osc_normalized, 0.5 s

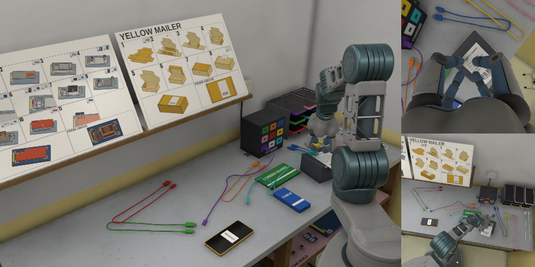R 343 -472 135, 9 -36 -93, -85 46 -26, 32, tips 0 -25 157, 26 0 157, 0 26 158, -25 0 157. Base. Camera 37 814 854, 48 -74 -47, -85 -53 -1

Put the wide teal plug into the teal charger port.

[0.159, -0.035, -0.005, -0.106, -0.009, -0.305, 0.46, 0.000, -0.038, 0.000, 0.038, 0.000, 0.000, 0.000, 0.030, -0.004, -0.037, 0.000, 0.000, 0.000, 0.000, 0.000]
